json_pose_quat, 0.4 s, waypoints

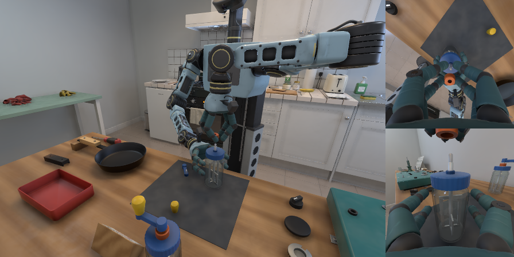R 402 237 75, 26 97 0, 97 -26 0, 75, tips 19 -45 131, 19 45 131, -19 45 131, -19 -45 131. L 406 247 186, 0 0 -100, 91 -42 0, 7, tips 19 13 129, 19 -10 128, -19 -17 130, -19 18 131. Base. Camera 787 578 410, -60 -71 -37, -76 65 1
{"right": {"position": [0.402, 0.237, 0.075], "rotation": [0.430, -0.562, -0.430, -0.561], "gripper": 0.075, "thumb": [0.019, -0.045, 0.131], "index": [0.019, 0.045, 0.131], "middle": [-0.019, 0.045, 0.131], "ring": [-0.019, -0.045, 0.131]}, "left": {"position": [0.406, 0.247, 0.186], "rotation": [0.002, -0.842, -0.539, 0.002], "gripper": 0.007, "thumb": [0.019, 0.013, 0.129], "index": [0.019, -0.010, 0.128], "middle": [-0.019, -0.017, 0.130], "ring": [-0.019, 0.018, 0.131]}, "base": [0.000, 0.000, 0.000]}

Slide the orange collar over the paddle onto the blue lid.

{"right": {"position": [0.402, 0.237, 0.076], "rotation": [0.432, -0.560, -0.431, -0.561], "thumb": [0.019, -0.047, 0.131], "index": [0.019, 0.046, 0.131]}, "left": {"position": [0.412, 0.255, 0.173], "rotation": [0.000, -0.841, -0.541, 0.002], "gripper": 0.006, "middle": [-0.019, -0.009, 0.128], "ring": [-0.019, 0.010, 0.128]}}
